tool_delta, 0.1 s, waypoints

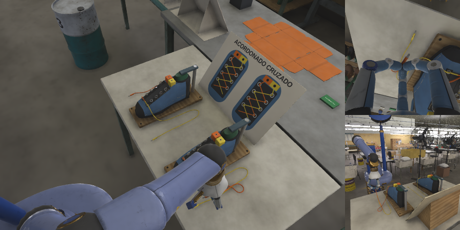R 129 754 256, 15 99 0, -28 4 96, 1, tips 0 -11 133, 8 5 132, -4 3 133. Base. Camera 856, 0 79 61, 100 0 0

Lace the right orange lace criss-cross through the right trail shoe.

R498543446498476569499t500502499i497498498m505497497 B500500500
